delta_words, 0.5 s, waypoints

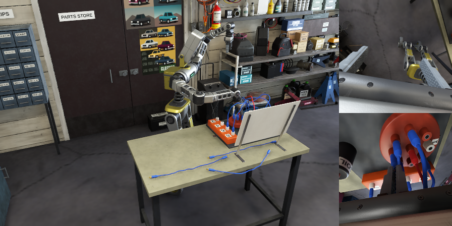R 532 997 1927, 34 93 17, -38 -3 92, 5. L 512 630 2465, 0 100 0, -42 0 -91, 110. Base. Camera 1151, -2 45 89, 100 4 0

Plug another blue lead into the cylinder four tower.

R left 1 up 1 near 1 tipaway 0 open 12 L down 1 B500500500
